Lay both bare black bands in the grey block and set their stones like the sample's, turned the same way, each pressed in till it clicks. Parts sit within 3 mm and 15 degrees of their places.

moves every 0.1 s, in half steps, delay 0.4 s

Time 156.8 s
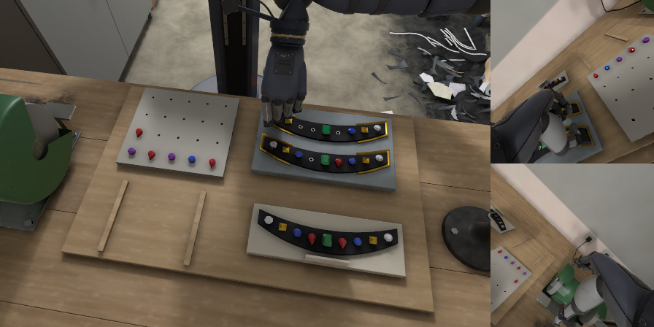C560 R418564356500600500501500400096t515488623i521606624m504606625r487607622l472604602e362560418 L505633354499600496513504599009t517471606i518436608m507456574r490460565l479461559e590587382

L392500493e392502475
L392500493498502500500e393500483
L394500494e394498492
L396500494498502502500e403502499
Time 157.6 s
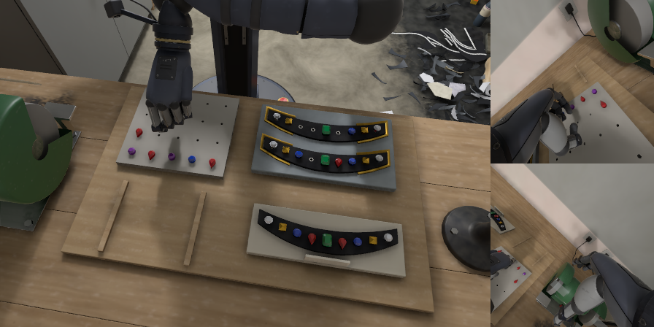C560 R418564356500600500501500400096t515488623i521606624m504606625r487607622l472604602e362559418 L457633351499600495515505599009t517471606i518436608m507456574r490460566l478461560e542588370

L494510499
hold
hold
hold
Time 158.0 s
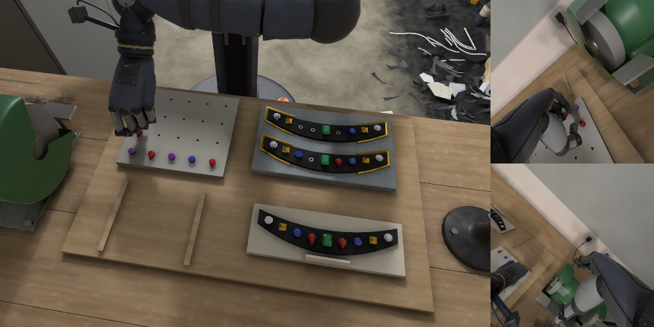C560 R418564356500600500501500400096t515488623i521606624m504606625r487607622l472604602e362559418 L446636350499600494516506599009t517471606i518436608m507456574r490460566l478461560e532589371

hold
L502514500500496500500
L502528500500494500500
L500530500500496500500
L500524498
L502516498
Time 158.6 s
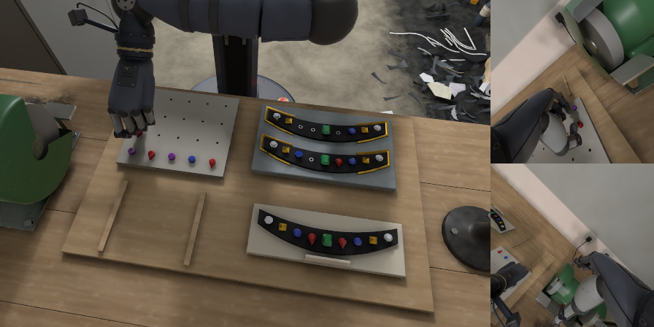C560 R418564356500600500501500400096t515488623i521606624m504606625r487607622l472604602e362559418 L446637350498600493515507599009t517471606i518436608m507456574r490460566l478461560e531590371

L502510500
hold
hold
Lt500496500i500504500
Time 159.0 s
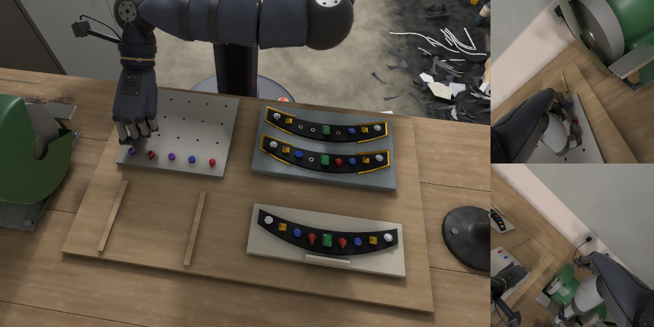C560 R418564356500600500501500400096t515488623i521606624m504606625r487607622l472604602e362559418 L446643350499600494513506599009t517471606i518436608m507456574r490460566l478461560e531593372

L500500500t500495500i500505500
hold
Lt500501499i500501499
Lt501498498i501503498m500500499r500500499l500500499
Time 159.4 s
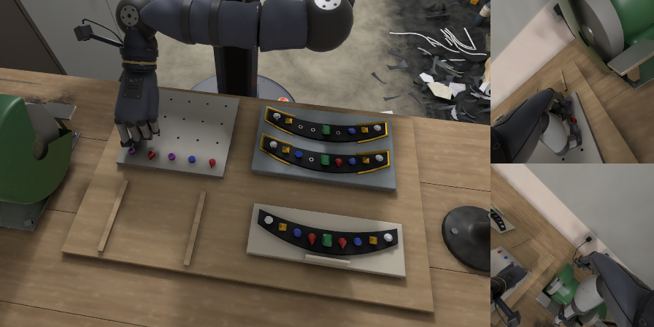C560 R418564356500600500501500400096t515488623i521606624m504606625r487607622l472604602e362559418 L446644350499600494513507599008t517470606i518436608m507457574r490460566l478461560e531594372

Lm500500497r500500497l501500497
L500498500t500496499
L500490500i500504499m500500497r500500497l501500497
L504478501t500496498m500500497r500500497l500500498
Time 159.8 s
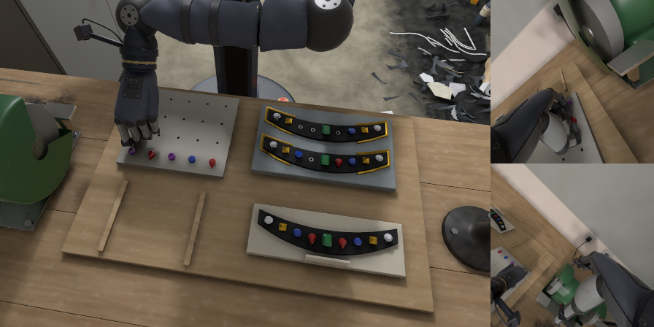C560 R418564356500600500501500400096t515488623i521606624m504606625r487607622l472604602e362559418 L446644350499600494513507599006t517469606i518438607m507457574r490460565l478461560e531594372

L517462496t501495498i501505498m500500497l500500498
L537452493t501494497i501506497m500500497r500500497l500499498e534470490
L566462487m500500497l501499498e566474489
L592478480500502500500m500500497r500499497l501499498e590484492
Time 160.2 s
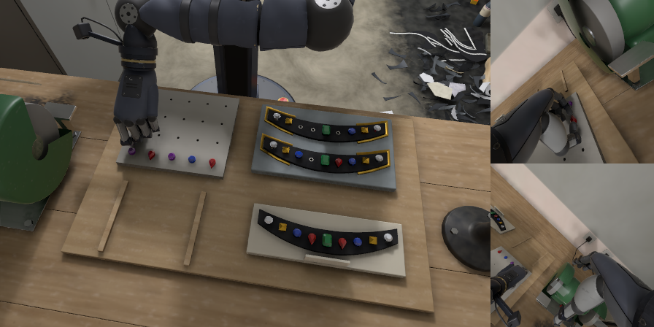C560 R418564356500600500501500400096t515488623i521606624m504606625r487607622l472604602e362559418 L446641350499600494513507599005t517468606i518439608m507456570r490460562l479461556e531593371

L604490478
L608498478t500494498m500500497l500499498
L608502480502502498500
L606500480m500499498r500499499l499499499e604496522
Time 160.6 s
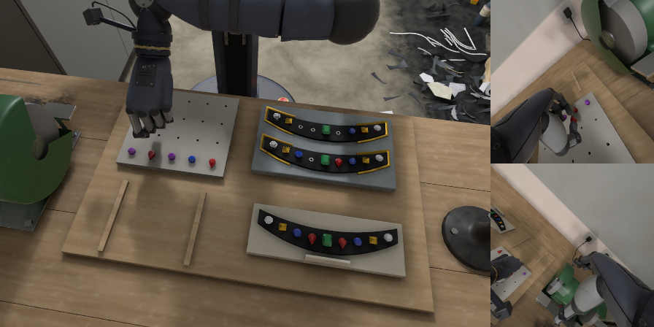C560 R418564356500600500501500400096t515488623i521606624m504606625r487607622l472604602e362559418 L460633347499600493513507599005t518468606i518438608m507456566r490460559l479460553e545588369

L606500478e605492530
L606500478e604494538
L606500478r499499499e595494543
L606500478500502498500e596496551
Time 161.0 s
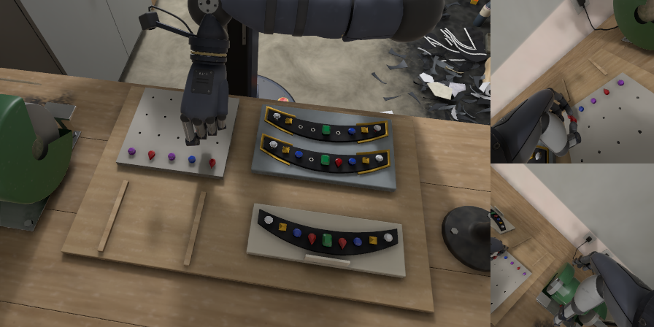C560 R418564356500600500501500400096t515488623i521606624m504606625r487607622l472604602e362559418 L484633342499600494514506599005t517468606i518439608m507456563r490459557l478458552e569588373

L606500478e587494556
L602502480502502500500e579492559
L589506484
L573508486
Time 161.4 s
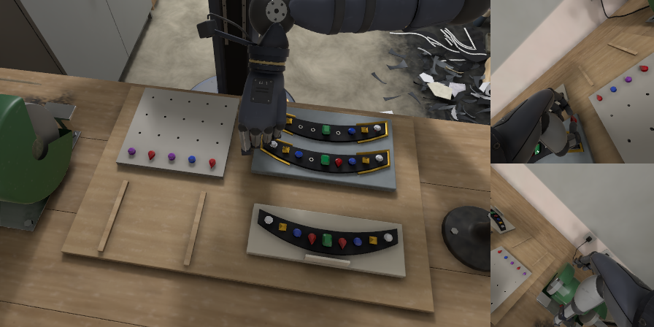C560 R418564356500600500501500400096t515488623i521606624m504606625r487607622l472604602e362560418 L508633337499600494515506599006t517468606i518439608m507455563r490458556l478458551e591587383

L546512490
L521512495
L508508497
hold
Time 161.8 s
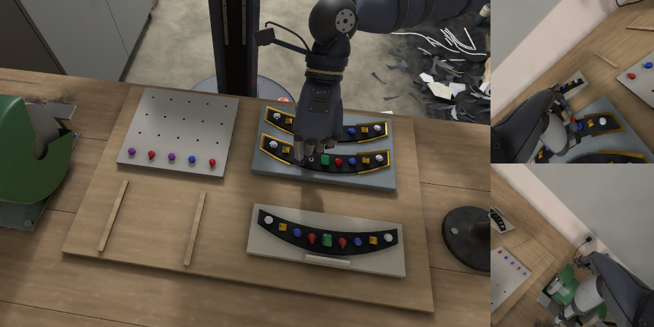C560 R418564356500600500501500400096t515488623i521606624m504606625r487607622l472604602e362560418 L527634334499600495516505599006t517468606i518439608m507455563r489458556l478458551e606586395

hold
hold
hold
hold
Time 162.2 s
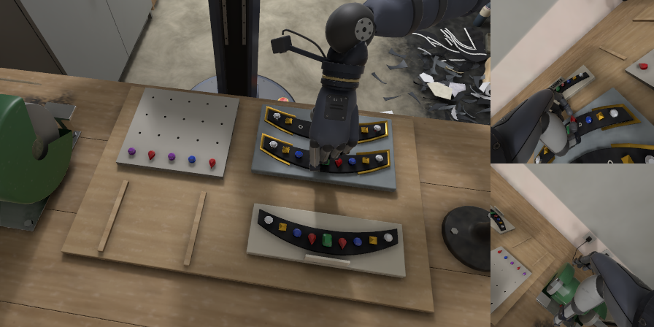C560 R418564356500600500501500400096t515488623i521606624m504606625r487607622l472604602e362560418 L531636333499600495516505599006t517468606i518439608m507455563r489458556l478458551e608587396

hold
L500510502
L499520504500498500500
L500522502
L500516500
L500512500
L500510500
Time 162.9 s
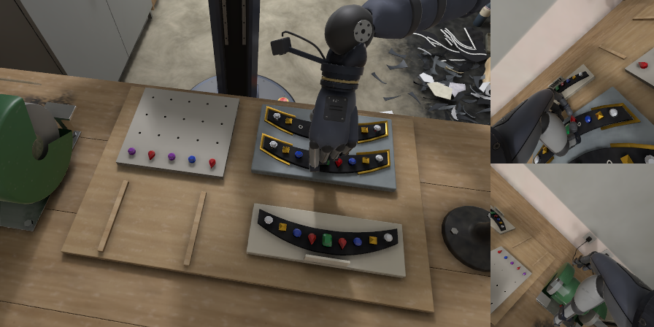C560 R418564356500600500501500400096t515488623i521606624m504606625r487607622l472604602e362560418 L530638333499600495515505599006t517468606i518439608m507455563r489458556l478458551e608588396

hold
hold
hold
L500510500t502491496i502509496
